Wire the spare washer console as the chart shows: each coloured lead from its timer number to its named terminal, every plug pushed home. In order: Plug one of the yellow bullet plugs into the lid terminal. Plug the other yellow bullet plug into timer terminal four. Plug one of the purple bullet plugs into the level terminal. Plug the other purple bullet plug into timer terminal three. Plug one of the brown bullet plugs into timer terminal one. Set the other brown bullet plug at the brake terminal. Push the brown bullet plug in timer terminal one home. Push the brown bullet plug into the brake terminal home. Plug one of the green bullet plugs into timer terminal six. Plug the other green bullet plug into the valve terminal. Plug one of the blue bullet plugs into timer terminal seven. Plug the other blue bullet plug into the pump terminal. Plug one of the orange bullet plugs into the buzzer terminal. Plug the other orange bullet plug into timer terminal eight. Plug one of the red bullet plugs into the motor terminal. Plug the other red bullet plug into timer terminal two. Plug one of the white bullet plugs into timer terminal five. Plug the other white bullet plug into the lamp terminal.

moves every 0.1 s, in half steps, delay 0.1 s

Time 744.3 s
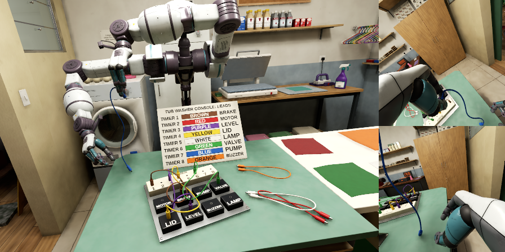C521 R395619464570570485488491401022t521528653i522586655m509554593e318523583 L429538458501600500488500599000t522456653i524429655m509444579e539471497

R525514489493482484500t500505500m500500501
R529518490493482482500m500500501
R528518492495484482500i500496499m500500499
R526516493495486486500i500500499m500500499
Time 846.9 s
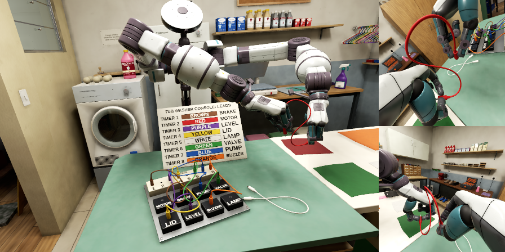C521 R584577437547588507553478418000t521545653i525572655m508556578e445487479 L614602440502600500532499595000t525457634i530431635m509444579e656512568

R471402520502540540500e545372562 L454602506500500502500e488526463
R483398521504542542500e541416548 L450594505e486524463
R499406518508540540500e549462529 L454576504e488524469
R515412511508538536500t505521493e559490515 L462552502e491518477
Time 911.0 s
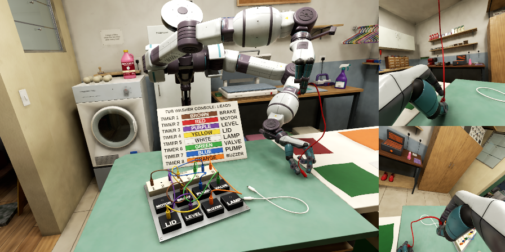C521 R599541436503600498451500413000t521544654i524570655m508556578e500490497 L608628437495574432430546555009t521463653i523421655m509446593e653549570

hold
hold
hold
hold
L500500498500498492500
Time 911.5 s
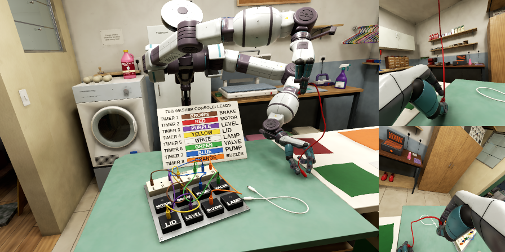C521 R599541436503600498451500413000t521544654i524570655m508556578e500490497 L608628437495574432430546555009t521463653i523421655m509446593e653549570

L500502498503496486500
L498504496505496484500
L496504496505496484500
Rt506521493 L496502498503498490500
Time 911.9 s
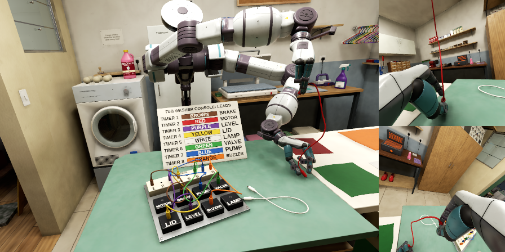C521 R599541436503600498451500413000t521544654i524570655m508556578e500490497 L609629436503575434434551555009t521463653i523421655m509446593e652550568

hold
hold
hold
Lt500498500i501503500
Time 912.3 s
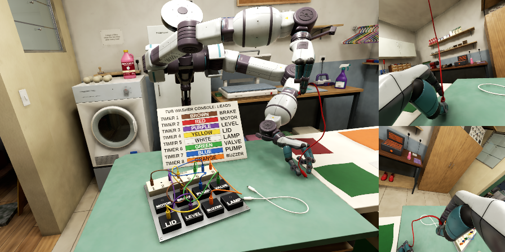C521 R599541436503600498451500413000t522544654i524570655m508556578e500490497 L608629436506575435435553555009t522463653i523421655m509446593e651551566

Lt500496500i501506500
Lt500496500i501506500
Lt500496500i501506500
Lt500496500i501506500
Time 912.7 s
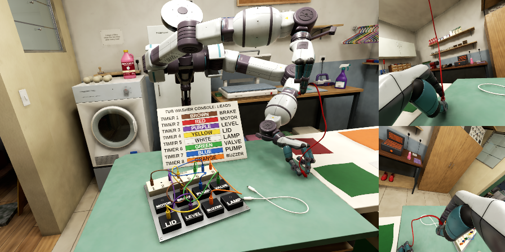C521 R599541436503600498451500413000t523544654i524570655m508556578e500490497 L608629436506575435435553555002t522459653i524427655m509446593e651551566

Lt500499500i500502500
Rt503521493i504480492 Lt501493498i501508497m500500499
Lt501485495i502515494m500500496
Lt502480493i503520492
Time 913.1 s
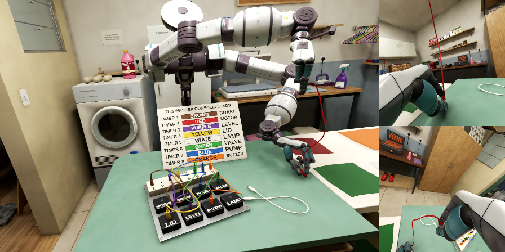C521 R599541436503600498451500413000t523544654i525570655m508556578e500490497 L608629436506575435435553555000t522458653i525429655m509446592e651551566

Lm500500496
Lt502481493i504520492m500500496
Lm500500496
Lm500500496
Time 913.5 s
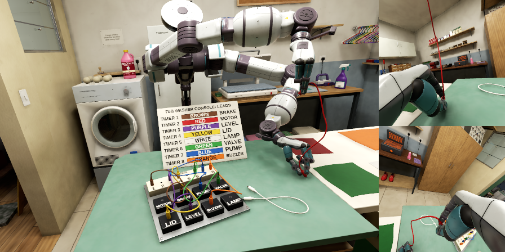C521 R599541436503600498451500413000t522544654i526570655m508556578e500490497 L608629436506575435435553555000t521456653i525430655m509446586e651551566

hold
Lm500500496
hold
Lt503482494m500500497
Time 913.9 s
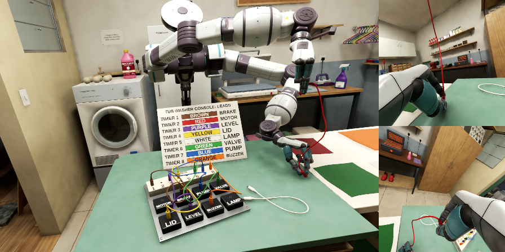C521 R599541436503600498451500413000t522544654i526570655m508556578e500490497 L608629436506575435435553555000t521456652i526430655m509446581e651551566

Lm500499498
hold
Rt504522493
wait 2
R486502497500498498500 L500496500
R468504494500496498500e453490475 L500490500
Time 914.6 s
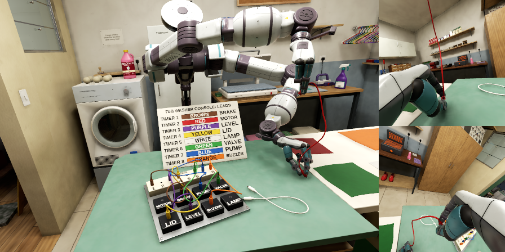C521 R599541436504600498452500413000t522544654i526571655m508556578e500490497 L608629436506575435435553555000t521456652i526430655m509445579e651551566

R436506491498494496500e414496453 L500480500t504481494m500499499
R411508487496492494500e383512438 L498466500
R391510482496490492500e359512438 L498446500
R383512482498490492500e352506450 L496424498
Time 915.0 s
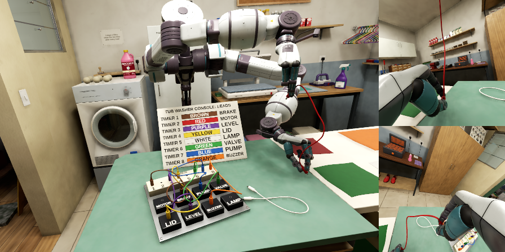C521 R584542434507600495456499410000t522544654i526571655m508556578e483490488 L609623436506575435435552555000t522456653i526430655m509444579e652549567

R381512484498490492500e354506460 L488406497500502500500
R383516484498490492500e353510470 L476404501502504502500
R383514484498490492500e357512480 L456404500504508504500
R383512482500490492500e358514490 L438412497504514506500
